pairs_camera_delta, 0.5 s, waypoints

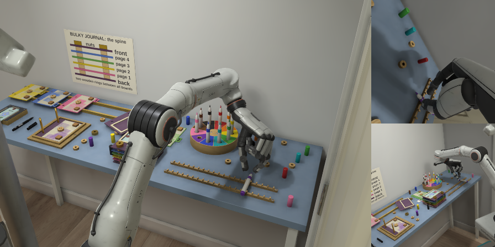R 216 143 1214, -18 98 8, 92 19 -35, 1, tips 29 48 177, 30 82 177, 8 57 91, -14 53 84, -30 53 77. Base. Camera 811, 0 -86 -52

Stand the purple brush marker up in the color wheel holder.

position x=+1 y=+24 z=+15 rotation rx=+0.5 ry=-0.3 rz=+0.4 grip=+1 thumb thumb_x=+0 thumb_y=-1 thumb_z=+0 index index_x=+0 index_y=+1 index_z=+0 middle middle_x=+0 middle_y=+0 middle_z=+0 ring ring_x=+0 ring_y=+0 ring_z=-1 little little_x=+1 little_y=+0 little_z=+0 | base forward=+0 left=+0 turn_left=+0.0
